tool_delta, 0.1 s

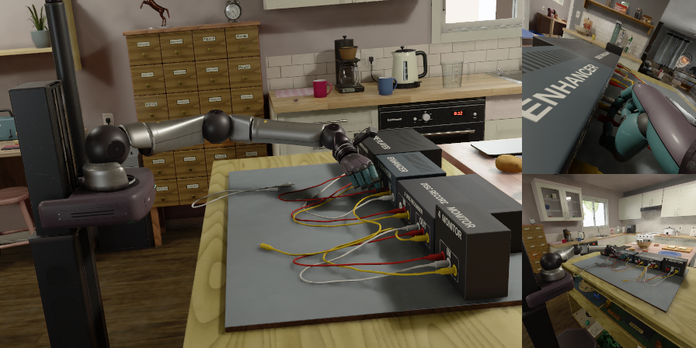R 274 505 1462, 36 85 -38, 4 -42 -91, 0, tips 18 35 106, 19 56 108, 7 45 63, -10 43 56, -22 42 51. Base. Camera 547, -2 28 96, 100 8 0

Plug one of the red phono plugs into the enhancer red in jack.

R505499501500500500499t503521487i504480485m500500500r500500500l501499500
